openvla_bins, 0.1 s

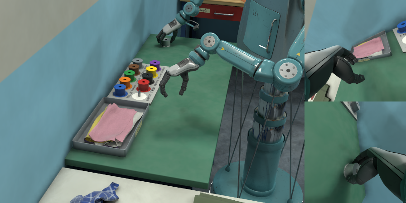R 74 -319 2371, -20 61 77, -90 20 -39, 41, tips 15 17 124, 21 73 125, 4 74 125. L 76 -35 1621, -14 88 44, 93 -3 37, 50, tips 15 -15 124, 21 -79 125, 4 -79 125. Base. Camera 917, 2 -87 -49

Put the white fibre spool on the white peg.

128 125 126 128 128 128 71 128 128 128 128 128 128 128 128 128 128 128 128 128 128 128 133 128 128 128 128 128 128 128 128 128 128 128 128
